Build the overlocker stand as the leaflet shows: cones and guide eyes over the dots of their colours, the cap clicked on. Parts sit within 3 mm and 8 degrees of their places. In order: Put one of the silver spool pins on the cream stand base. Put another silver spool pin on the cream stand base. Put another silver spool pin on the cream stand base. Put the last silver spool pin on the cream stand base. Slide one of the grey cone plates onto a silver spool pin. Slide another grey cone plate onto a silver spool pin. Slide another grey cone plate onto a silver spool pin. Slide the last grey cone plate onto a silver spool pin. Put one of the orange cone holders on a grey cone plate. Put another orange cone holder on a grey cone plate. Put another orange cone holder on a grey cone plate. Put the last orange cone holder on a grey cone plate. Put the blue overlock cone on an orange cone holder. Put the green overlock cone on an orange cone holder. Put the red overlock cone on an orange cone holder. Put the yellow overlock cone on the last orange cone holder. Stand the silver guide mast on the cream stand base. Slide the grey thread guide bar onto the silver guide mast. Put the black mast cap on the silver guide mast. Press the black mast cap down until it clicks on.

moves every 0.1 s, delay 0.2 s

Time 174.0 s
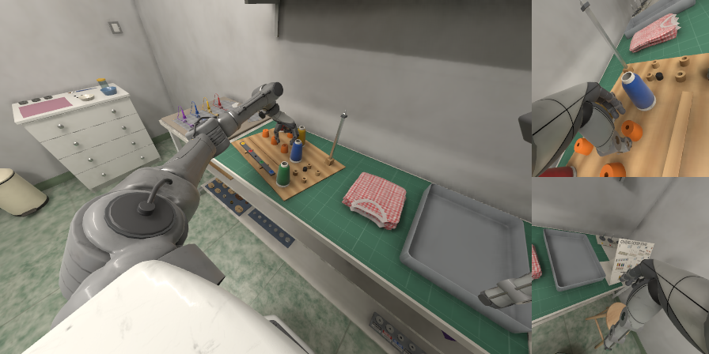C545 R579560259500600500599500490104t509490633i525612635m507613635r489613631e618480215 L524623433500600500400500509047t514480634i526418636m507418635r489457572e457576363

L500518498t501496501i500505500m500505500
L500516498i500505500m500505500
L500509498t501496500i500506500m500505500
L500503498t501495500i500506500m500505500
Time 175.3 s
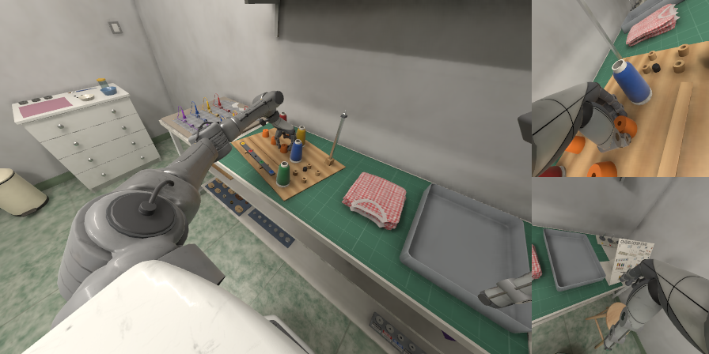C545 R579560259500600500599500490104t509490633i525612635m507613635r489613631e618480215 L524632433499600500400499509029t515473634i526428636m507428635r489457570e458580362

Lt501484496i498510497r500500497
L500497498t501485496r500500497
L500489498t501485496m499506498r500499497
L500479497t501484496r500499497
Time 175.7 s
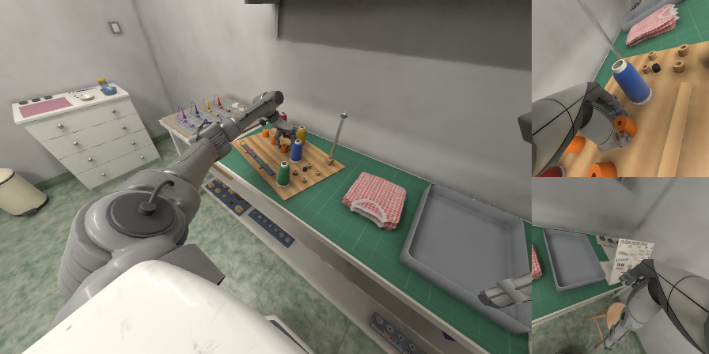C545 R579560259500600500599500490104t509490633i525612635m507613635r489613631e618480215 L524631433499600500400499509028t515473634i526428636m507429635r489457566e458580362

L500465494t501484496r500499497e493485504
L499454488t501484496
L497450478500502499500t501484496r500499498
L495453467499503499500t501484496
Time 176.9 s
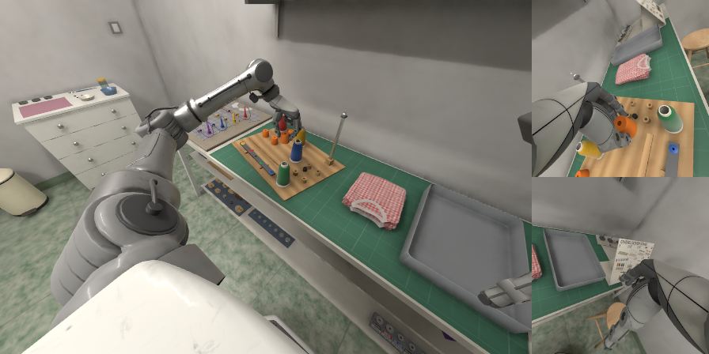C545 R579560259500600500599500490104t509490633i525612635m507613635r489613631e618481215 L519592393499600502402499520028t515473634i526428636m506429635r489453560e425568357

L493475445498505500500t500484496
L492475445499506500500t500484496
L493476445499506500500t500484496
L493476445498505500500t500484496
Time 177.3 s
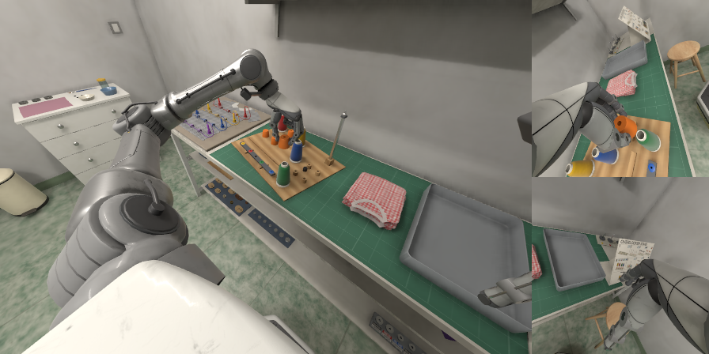C545 R579560259500600500599500490104t509490633i525612635m507613635r489613631e618481215 L516582371499600502404499527028t515473634i526428636m506429635r489453560e416562354

L493476445498505500500t500484496
L493476446499505500500t500484496
L494478449499505499500t500484496
L495482455499504499500t500484496
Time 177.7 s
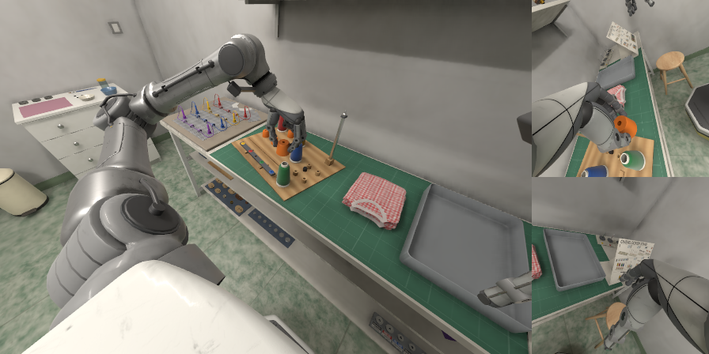C545 R579560259500600500599500490104t509490633i525612635m507613635r489613631e618481215 L513573349499600502406499534028t515473634i526428636m506429635r489453560e411555352

L496493466498503500500t500484496
L497502478t499484496
L499504489t499484496
Lt499484496
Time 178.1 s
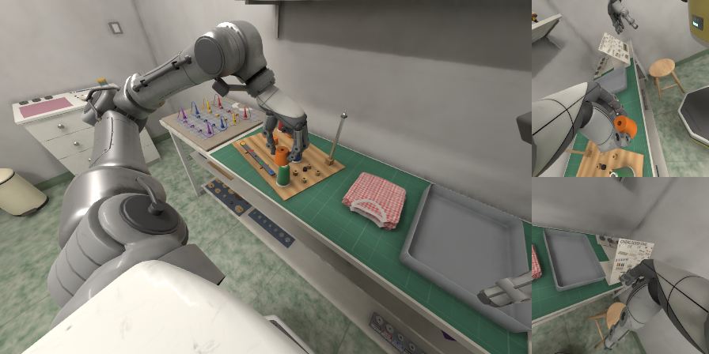C545 R579560259500600500599500490104t509490633i525612635m507613635r489613631e618481216 L511570335500600501407499538028t515473634i526428636m506429635r489453560e409551351

Lt499484496
Lt499484496
Lt499484496
Lt499484496
Lt499484496
Lt499484496
Lt499484496
Lt499484496
Lt499484496
Lt498484496
Lt498484496 B500500499
Lt498484496 B501501494
Lt498484496 B503501487
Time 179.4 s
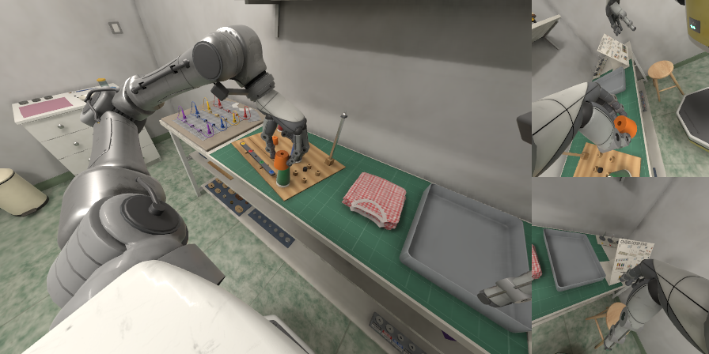C545 R579560259500600500599500490104t509490633i525612635m507613635r489613631e618481215 L511570334500600500408500538028t515473634i526428636m506429635r489453560e409552350

Lt498484496 B505502480
Lt498484496 B506502474
Lt498484496 B507502467
Lt498484496 B508503461
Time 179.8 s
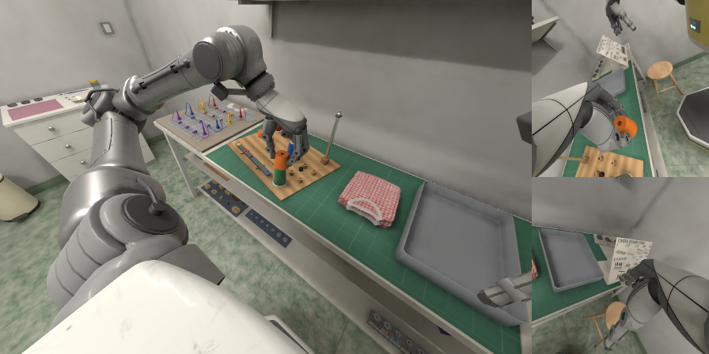C545 R579560259500600500599500490104t509490633i525612635m507613635r489613631e618481215 L512570334500600500408500538028t515473634i526428636m506429635r489453560e410552352

L501499498501500500500t498484496 B510504455
Lt498484496 B511504448
Lt498484496 B513504443
L501499498t498484496m501505498 B514504438
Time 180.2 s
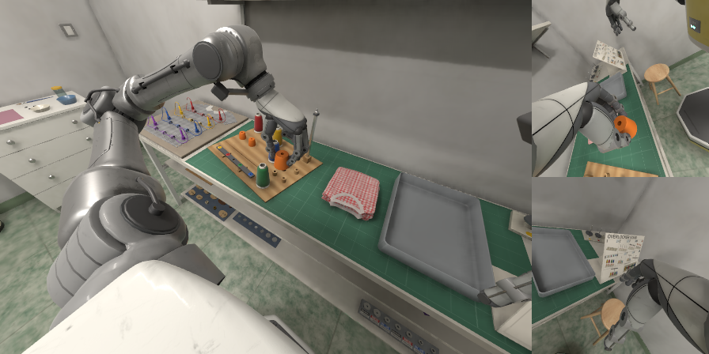C545 R579560259500600500599500490104t509490633i525612635m507613635r489613631e618481214 L512570334500600500408500538028t515473634i526428636m506429635r489453560e412552353

Lt497484496 B515505433
Lt497484496m501505499 B516505428
Lt497484496m500505499 B516505425
Lt497484496 B517505422
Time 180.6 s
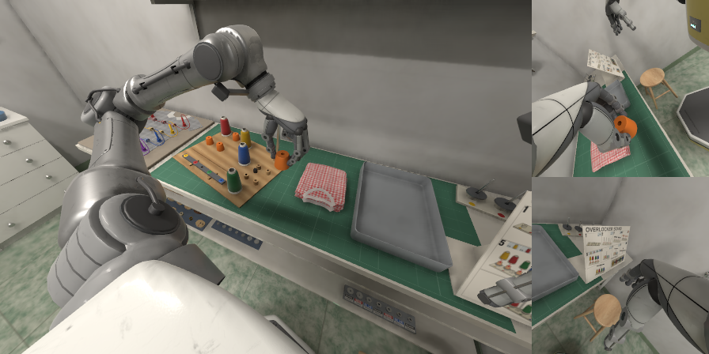C545 R579560259500600500599500490104t509490633i525612635m507613635r489613631e618481213 L512570334500600500408500538028t515473634i526428636m507429635r489453560e413552353

Lt497484496 B518506418
Lt497484496 B519506415
Lt497484496 B519506414
Lt497484496 B519506413
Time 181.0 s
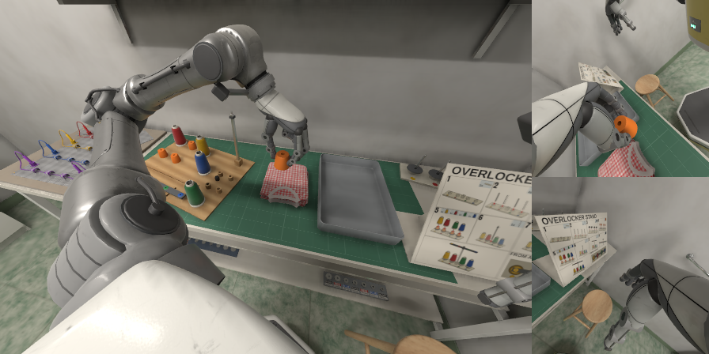C545 R579560259500600500599500490104t509490633i525612635m507613635r489613631e618481213 L512570334500600500408500538028t515473634i526428636m507429635r489453560e414552354

Lt497484496 B520506412
Lt497484496 B520506411
Lt497484496 B520506412
Lt497484496 B519506412
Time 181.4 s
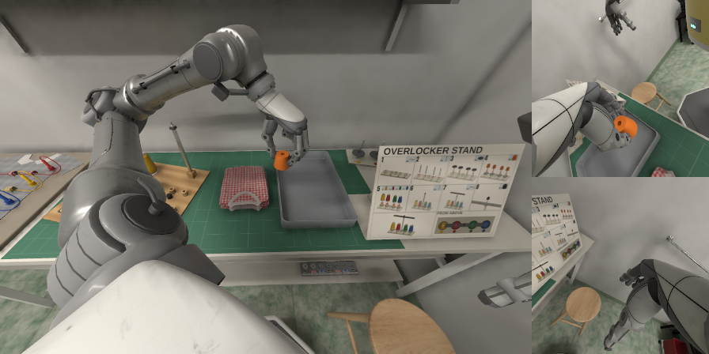C545 R579560259500600500599500490104t509490633i525612635m507613635r489613631e618481212 L512570334500600500408500538028t515473634i526428636m507429635r489453560e414552354

Lt497484496 B519505414
Lt497484496 B518505416
Lt497484496 B518505418
Lt497484496 B517506421
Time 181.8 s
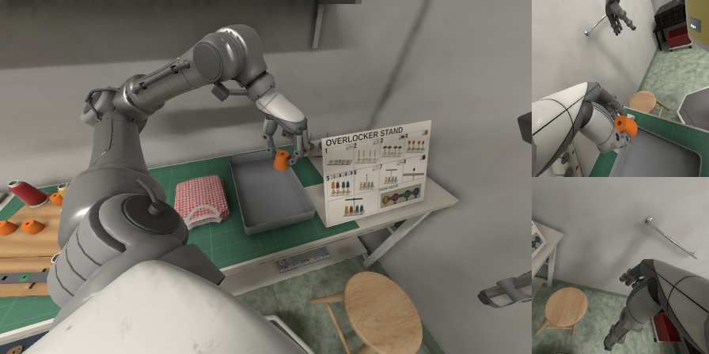C545 R579560259500600500599500490104t509490633i525612635m507613635r489613631e618481212 L512570334500600500408500538028t515473634i526428636m507429635r489453560e413552354

Lt497484496 B517506424
Lt497484496 B516505428
Lt497484496 B515505432
Lt497484496 B514504438
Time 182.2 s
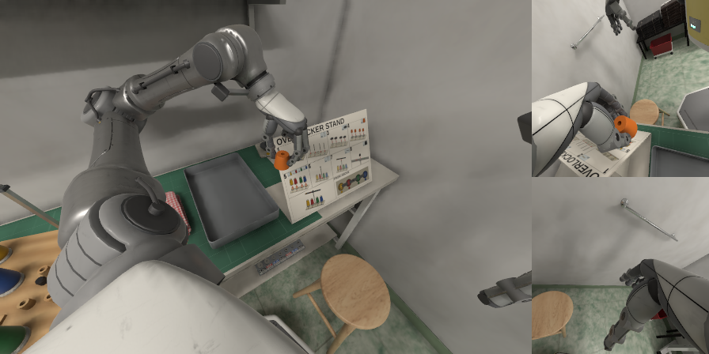C545 R579560259500600500599500490104t509490633i525612635m507613635r489613631e618481213 L512570334500600500408500538028t515473634i526428636m507429635r489453560e413552353

Lt497484496 B513504443
Lt497484496 B511504448
Lt497484496 B510504454
Lt497484496 B509503460
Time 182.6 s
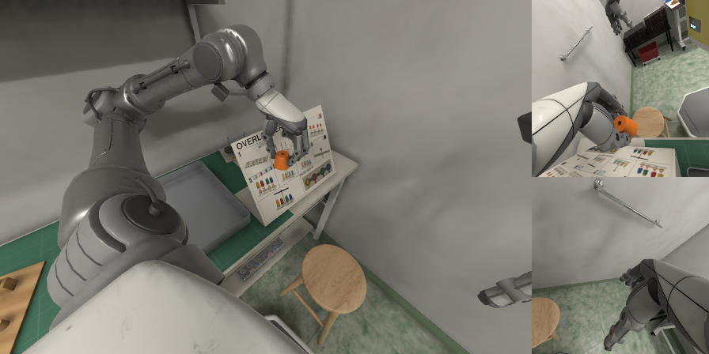C545 R579560259500600500599500490104t509490633i525612635m507613635r489613631e618481214 L512570334500600500408499538028t515473634i526428636m507429635r489453560e411552352

Lt497484496 B507502466
Lt497484496 B506502472
Lt497484496 B504502479
Lt497484496 B503501487
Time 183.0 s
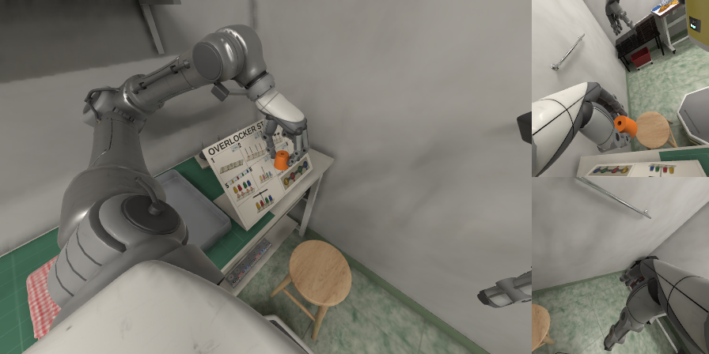C545 R579560259500600500599500490104t509490633i525612635m507613635r489613631e618480214 L512570334500600500408500538028t515473634i526428636m507429635r489453560e410552351

Lt497485496 B501501494
Lt497485496
Lt497484496
Lt497484496
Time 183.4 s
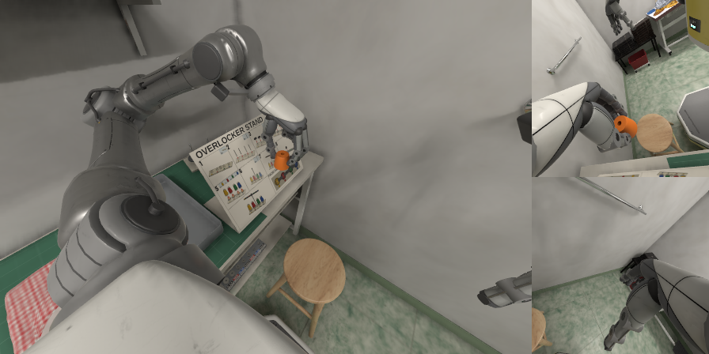C545 R579560259500600500599500490104t509490633i525612635m507613635r489613631e618480216 L511570334500600500408500538029t515473634i526428636m507429635r489453560e408552350

Lt497484496
Lt497484496
Lt497484496
Lt497484496
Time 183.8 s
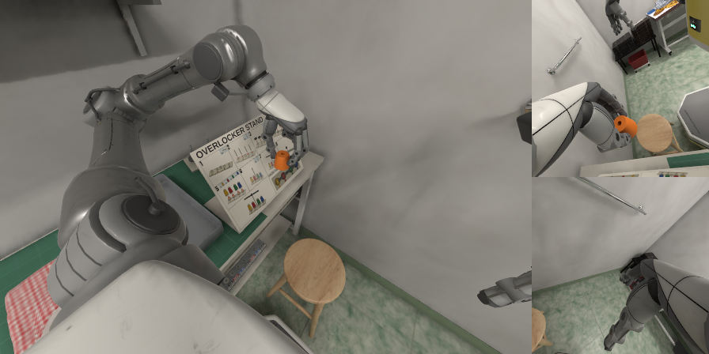C545 R579560259500600500599500490104t509490633i525612635m507613635r489613631e618481216 L512570334500600500408500538028t515473634i526428636m507429635r489453560e409552350

Lt497484496
Lt497484496
Lt497484496
L500497499t497484496
L500490503t497485496
L501484510500498500500t497485496
L502481524500494500500t497484497
L502483537500489500500t497484497
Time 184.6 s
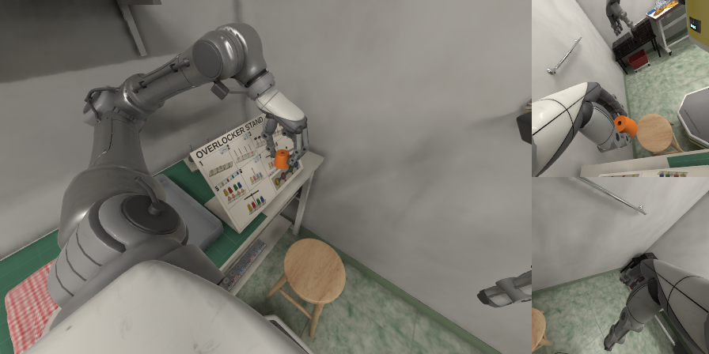C545 R579560259500600500599500490104t509490633i525612635m507613635r489613631e618481216 L512568335500600500407500538029t515473634i526428636m507429635r489453560e410550351

L501486547501485500500t497484496
L500490552501483500500t497484496
L498493554501482500500t497484496
L496496554501482500500t497484496
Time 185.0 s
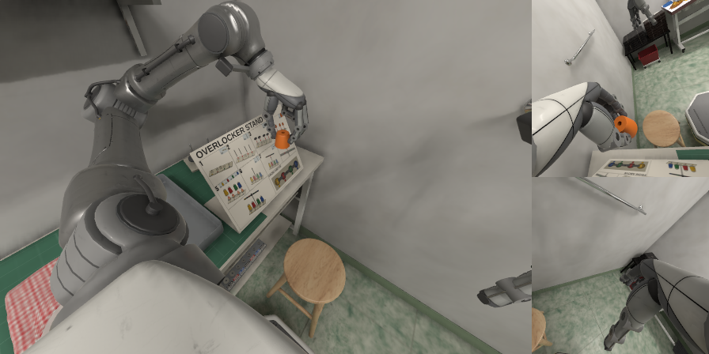C545 R579560259500600500599500490104t509490633i525612635m507613635r489613631e618481216 L512562352500600500402500522028t515473635i526428636m507429635r489453560e410548351

L494497554501481500500t497484496
L491498554501481500500t497484496
L489499553501482500500t497484496
L487500553502482500500t497484496
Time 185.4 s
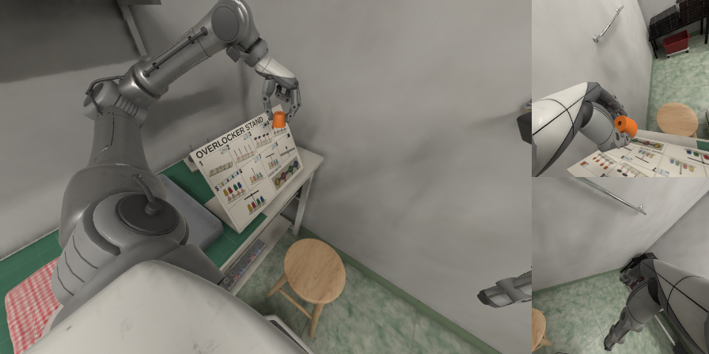C545 R579560259500600500599500490104t509490633i525612635m507613635r489613631e618481215 L510560375500600499400500496028t515473635i526428636m507429635r489453560e411548351

L484500552502481501500t497484496
L482500551501481501500t497484496m499506498
L480500550501482500500t497484496
L477500550502482500500t497484496
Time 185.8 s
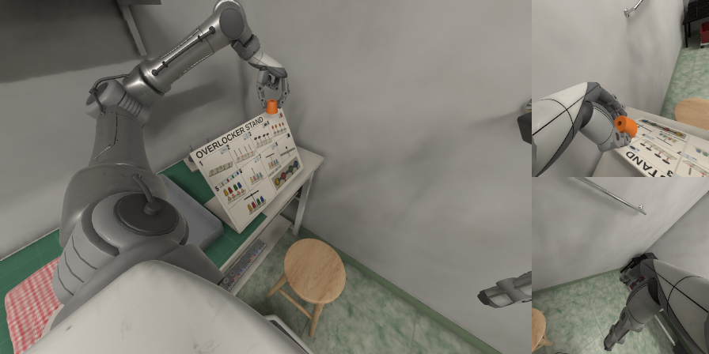C545 R579560259500600500599500490104t509490633i525612635m507613635r489613631e618481215 L504561397499600499405499470028t515473635i526428636m507429635r489453560e413548352

L475501549502482500500t497484496
L473503548501481501500t496484496
L472507546501482501500t496484496
L470511544502482500500t496484496i499509498
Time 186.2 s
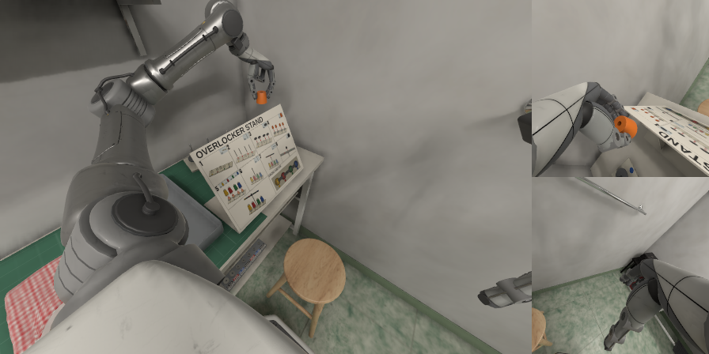C545 R579560259500600500599500490104t509490633i525612635m507613635r489613631e618481215 L494561418500600499415499447028t515473635i526428636m507429635r489453560e415549354

L469516541502482500500t496484496
L469522538501483501500t496484496
L471529534501485501500t496485496
L474536530501487501500t496485496
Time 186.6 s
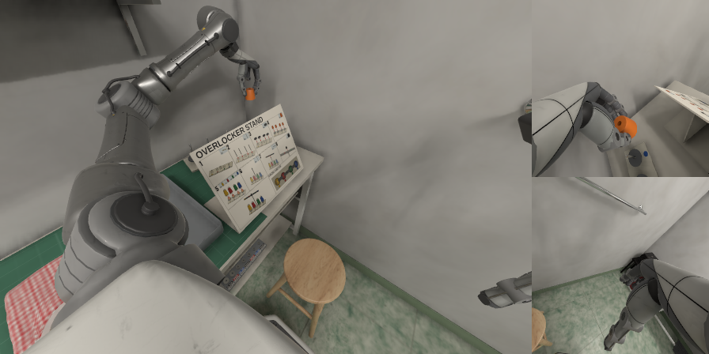C545 R579560259500600500599500490104t509490633i525612635m507613635r489613631e618480215 L482567437500600499431499427028t515473635i526428636m507429635r489453560e416551354

L477542524501489501500t496485496e499515498
L482547518502492500500t496485496
L488549511502496500500t496485496
L493547506t496484496
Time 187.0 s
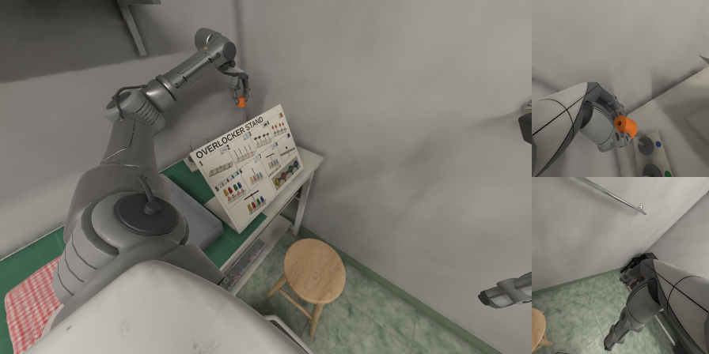C545 R579560259500600500599500490104t509490633i525612635m507613635r489613631e618481215 L471583449499600499445499417028t515473634i526428636m507429635r489453560e416557354

L496538502t496485496
L498527499t496485496
L500514498t496485496
Lt496485496
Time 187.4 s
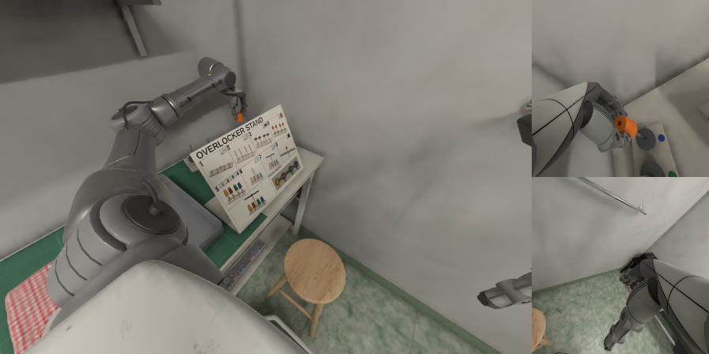C545 R579560259500600500599500490104t509490633i525612635m507613635r489613631e618481215 L468601452500600500447499415028t515473634i526428636m507429635r489453560e415564353

Lt496485496
Lt496485496
L500499499t496485496
Lt496485496
Lt496485496
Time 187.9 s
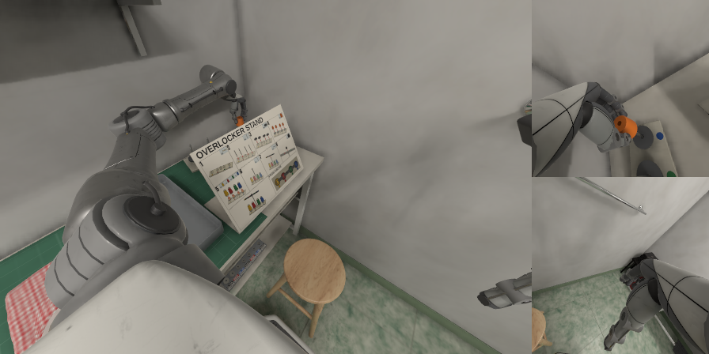C545 R579560259500600500599500490104t509490633i525612635m507613635r489613631e618481215 L468604452499600500447500415028t515473634i526428636m507429635r489453560e415565353

L500499497t496485496
L500501497t495485496
L500503498t495485496
L500504498t495485496
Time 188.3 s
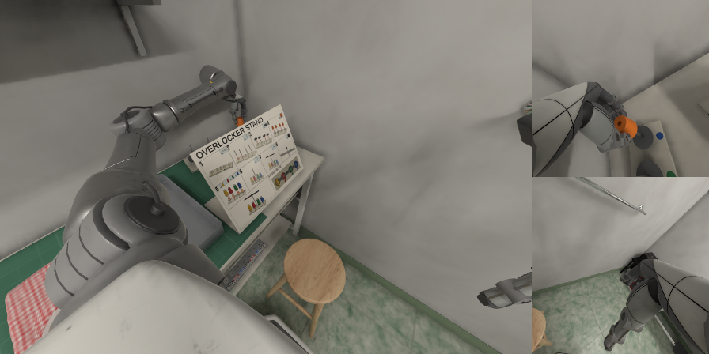C545 R579560259500600500599500490104t509490633i525612635m507613635r489613631e618481215 L468605452499600500447500415028t515473634i526428636m507429635r489453560e415565353

L500504498t495485496
L500504498t495485496
L500504499t495485496
L500504499t495485496
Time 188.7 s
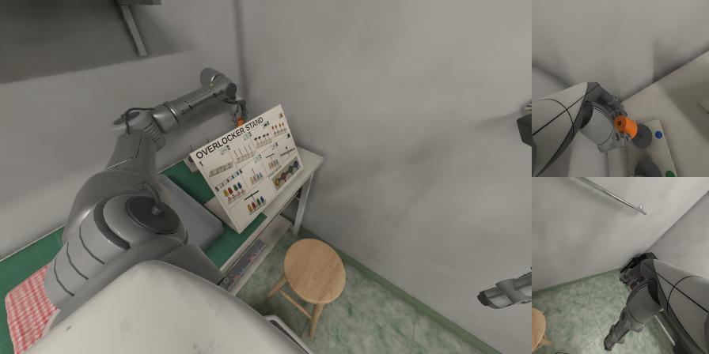C545 R579560259500600500599500490104t509490633i525612635m507613635r489613631e618481215 L468607451499600500447500415028t515473634i526428636m507429635r489453560e414566353

Lt495485496
Lt495485496m501506498
Lt495485496
Lt495485496
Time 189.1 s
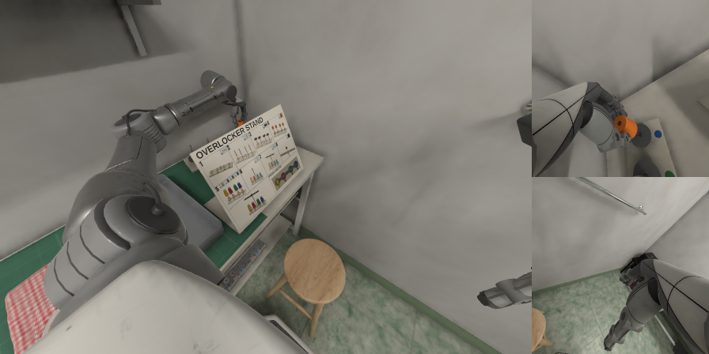C545 R579560259500600500599500490104t509490633i525612635m507613635r489613631e618481215 L468608452499600500447500415028t515473634i526428636m507429635r489453560e415567352

Lt495485496m499505498
L501499498t495484496m499505498
L501502498t495484496
L500507498t495485496
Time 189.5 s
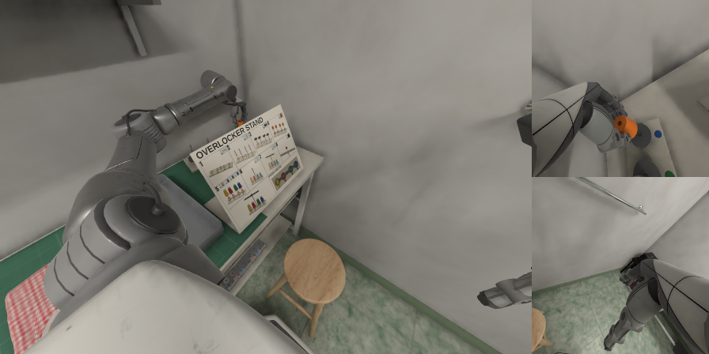C545 R579560259500600500599500490104t509490633i525612635m507613635r489613631e618481215 L468608452499600500447500415028t515473634i526429636m507429635r489453560e415567353

L500514499t495485496
L500520500t495485496
L500524500t495485496
L500525499t495485496
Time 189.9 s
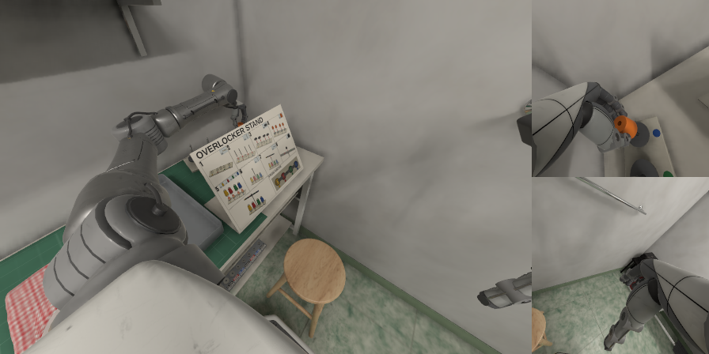C545 R579560259500600500599500490104t509490633i525612635m507613635r489613631e618481215 L469614452500600500447500415028t515473634i526428636m507429635r489453560e415570352

L501520499t495485496
L500513499t496486496
L500506499t498494499i499504499m500502499
L500503498t500501500i500499500m500499500
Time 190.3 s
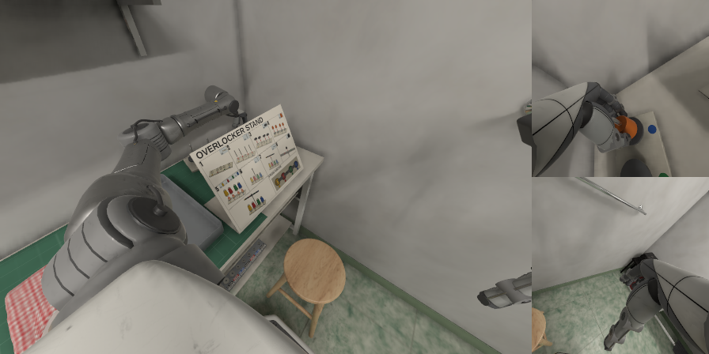C545 R579560259500600500599500490104t509490633i525612635m507613635r489613631e618481215 L469623452500600500447500415028t515473634i526428636m507429635r489453560e416574352

L500501498
L500500498i500499500m500499500
Lt500501500i500499500m500499500
Lt500502500i500498500m500498500
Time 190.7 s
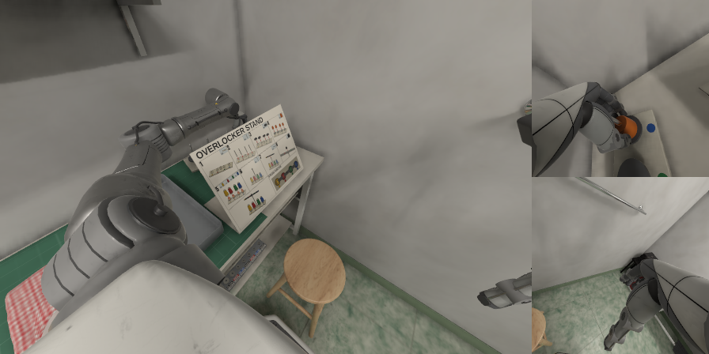C545 R579560259500600500599500490104t509490633i525612635m507613635r489613631e618481215 L469624452499600500447500415032t514475634i526427636m507427635r489453560e416575352

Lt499505500i500494500m500493500r500501502
Lt499504500i499494499r500502505
Lt500501500m500496500r500503507
L500496499i500499500r500502507
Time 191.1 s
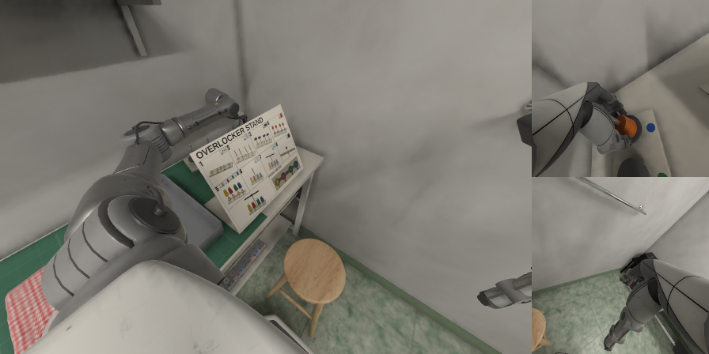C545 R579560259500600500599500490104t509490633i525612635m507613635r489613631e618481215 L469625452499600500447500415041t514479634i526422636m507422635r489454563e416575352

L500488499r500501505
L500477498t500501500i500499500m500498500r500500503
L501464494t500503500i500498500m500497500r500500502
L501456487e489477498
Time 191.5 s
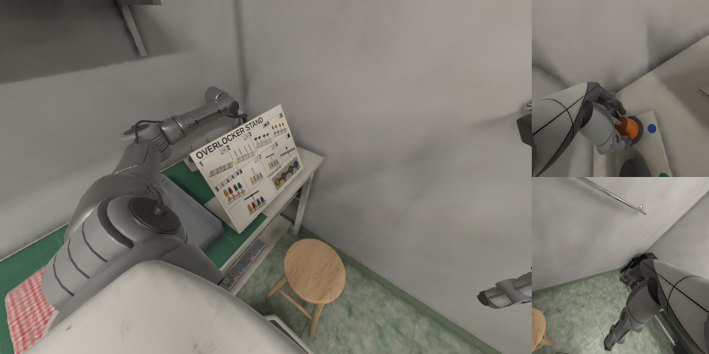C545 R579560259500600500599500490104t509490633i525612635m507613635r489613631e618481215 L469620452500600500447500415042t514478634i526420636m507420635r489456570e416573352

L502454475
L502460462500501500500
L500472451
L497483445500502500500
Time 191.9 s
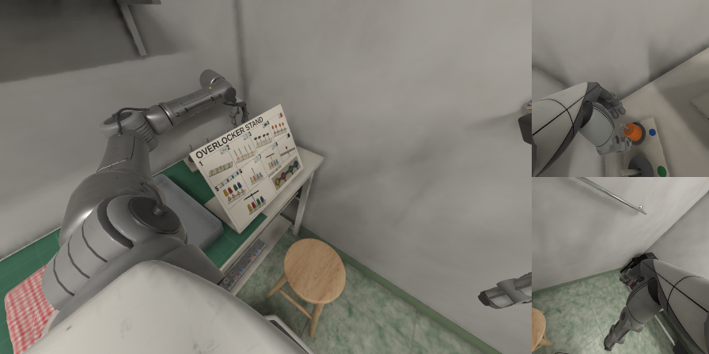C545 R579560259500600500599500490104t509490633i525612635m507613635r489613631e618481215 L469603443499600501446500416047t513481634i526418636m507418635r489456571e407562348

L493490442
L490493443499502499500e469443466
L488494447499502499500e484414464
L487495451498502500500e507394465
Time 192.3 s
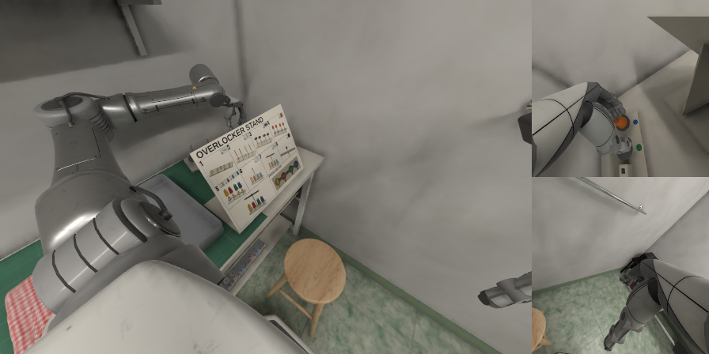C545 R579560259500600500599500490104t509490633i525612635m507613635r489613631e618481215 L467598421499600502445501417047t513481634i526418636m507418635r489456571e391544335

L483495452498502500500e523397464
L475493451499502499500e523417460
R502498499 L504495500501500499500
hold
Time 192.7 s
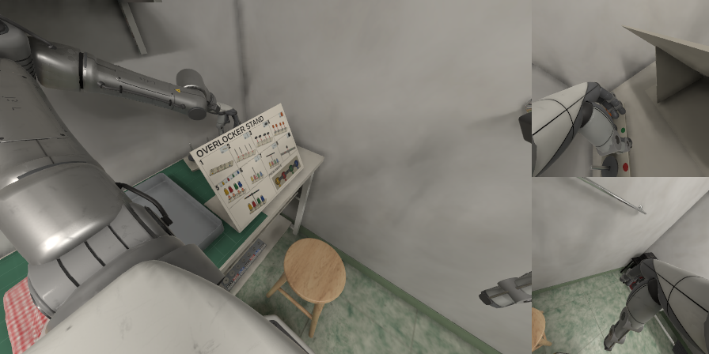C545 R580559259500600500599500490104t509490633i525612635m507613635r489613631e619480214 L465597408500600501443501418047t513481634i526418636m507418635r489456571e395515325

hold
L499498499
hold
L500498499500500500500
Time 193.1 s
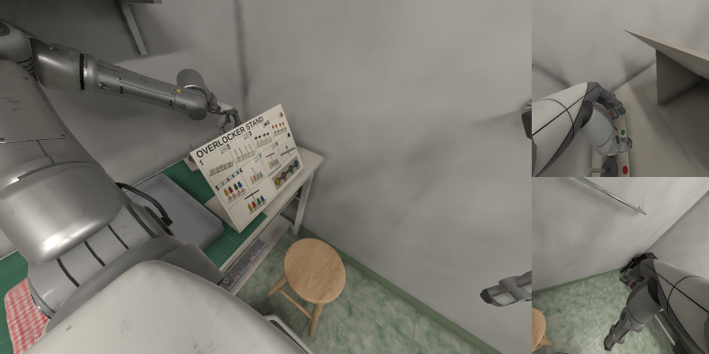C545 R580559259500600500599500490104t509490633i525612635m507613635r489613631e619481215 L465598408501600501443501418047t513481634i526418636m507418635r489456571e394516326

L501498499
hold
L500500499500500500500
L499504499
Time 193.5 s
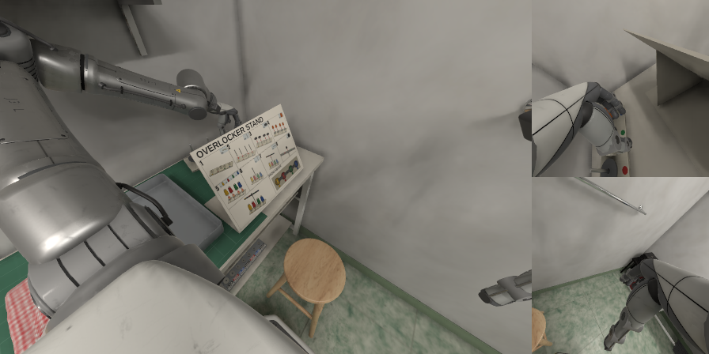C545 R579560259500600500599500490104t509490633i525612635m507613635r489613631e618481216 L465598408501600501443501418047t513481634i526418636m507418635r489456571e393517326

L500508499
R500500498 L500508498
hold
hold
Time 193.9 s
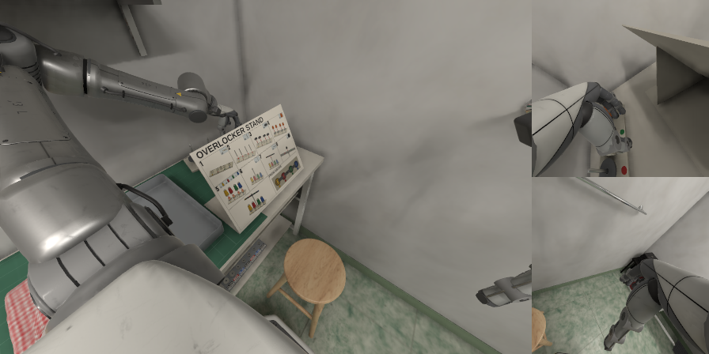C545 R579560259500600500599500490104t509490633i525612635m507613635r489613631e618481215 L465601408501600500443501418047t513481634i526418636m507418635r489456571e393519327

hold
L500498498
L500499499
L502498498
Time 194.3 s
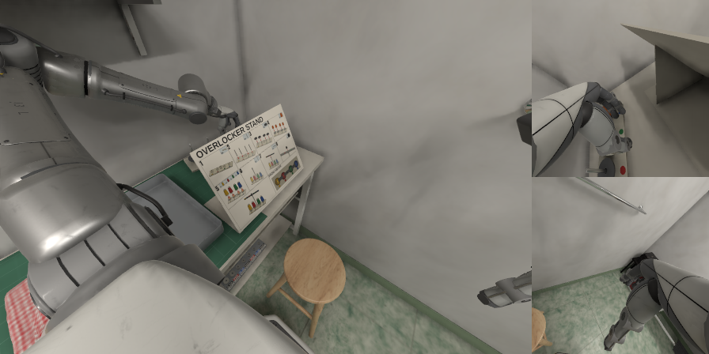C545 R579560259500600500599500490104t509490633i525612635m507613635r489613631e618481216 L465601408501600500443501418047t513481634i526418636m507418635r489456571e393519327

L508496498500502500500
L516492497501505501500
L521488496501507502500e493537511
L523482494501509502500e492548512
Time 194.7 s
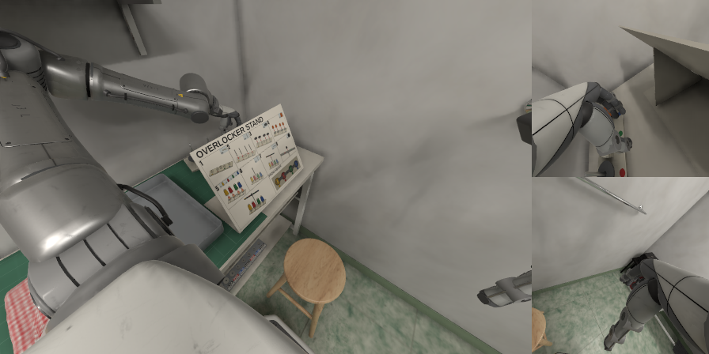C545 R579560259500600500599500490104t509490633i525612635m507613635r489613631e618481216 L468600408501600501441501420047t513481634i526418636m507418635r489456571e392523328

L520477492500510501500e492559512
L513472490500511500500e494563510
L502471488500511500500e498565508
L491473486500511500500e503564506
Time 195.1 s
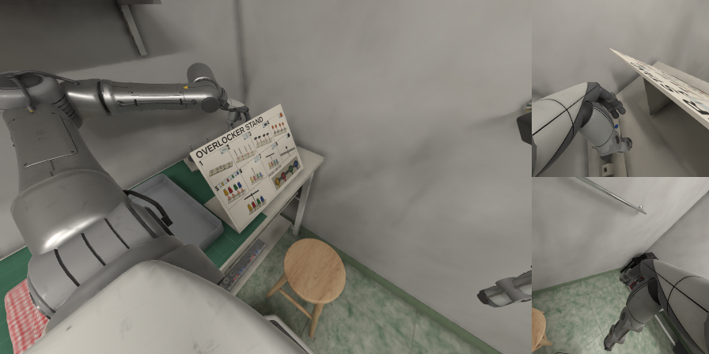C545 R579560259500600500599500490104t509490633i525612635m507613635r489613631e618481215 L476592405499600501430500429047t513481634i526418636m507418635r489456571e389545332

L483477485499510500500e506558504
L479483486499509500500e508549502
L480489488498508500500e508538501
L484492490e507523501
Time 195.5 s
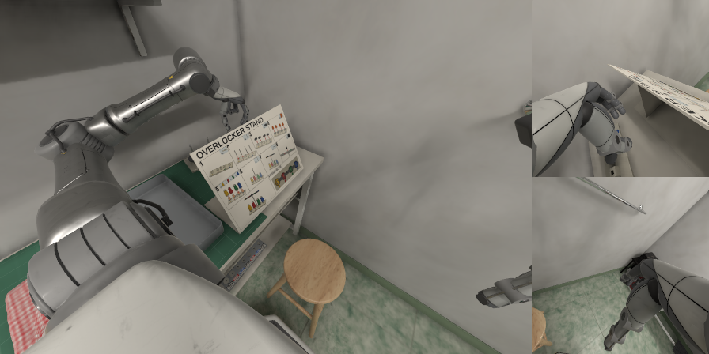C545 R579560259500600500599500490104t509490633i525612635m507613635r489613631e618481215 L470583400500600501420501439047t513481634i526418636m507418635r489456571e390569333

L491496494499503501500e504511501
hold
hold
hold
